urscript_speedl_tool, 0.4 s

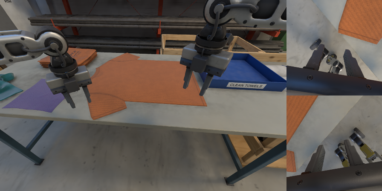R 162 235 304, 0 100 0, 75 0 -66, 44. L -226 305 314, 0 100 0, 86 0 51, 44. Base. Head 6 41. Camera 1260, 0 66 75, 100 0 0

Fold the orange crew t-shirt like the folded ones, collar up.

speedl(in_tool([0.129, 0.009, 0.109, 0.01, 0.00, 0.61]), a=5) # right
rq_move(153) # right
speedl(in_tool([0.027, 0.023, 0.063, 0.01, -0.01, -0.60]), a=5) # left
rq_move(152) # left
set_base([0.000, 0.000, 0.000])
set_head([0.00, 0.00])
